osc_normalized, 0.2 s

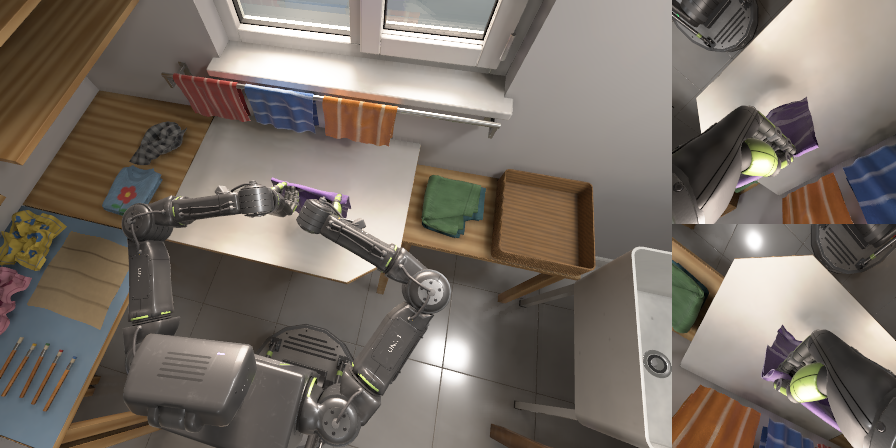R 555 -87 1033, 91 0 -41, -41 1 -91, 0, tips 13 37 125, 20 51 126, 3 49 125, -13 47 122, -28 49 109. L 551 77 1056, 91 0 -42, 42 0 91, 0, tips 13 -41 124, 22 -49 125, 2 -49 126, -13 -47 122, -28 -49 109. Base. Camera 148 -242 1887, 36 16 -92, 25 -97 -7

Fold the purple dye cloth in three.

[-0.057, 0.000, -0.070, -0.005, 0.037, 0.013, 1.00, 0.000, 0.000, 0.000, 0.000, 0.000, 0.000, 0.000, 0.000, 0.000, 0.000, 0.000, 0.000, 0.000, 0.000, 0.000, -0.057, 0.002, -0.064, -0.003, 0.037, -0.001, 0.99, 0.000, 0.000, 0.000, 0.000, 0.000, 0.000, 0.000, 0.000, 0.000, 0.000, 0.000, 0.000, 0.000, 0.000, 0.000, 0.000, 0.000, 0.000]
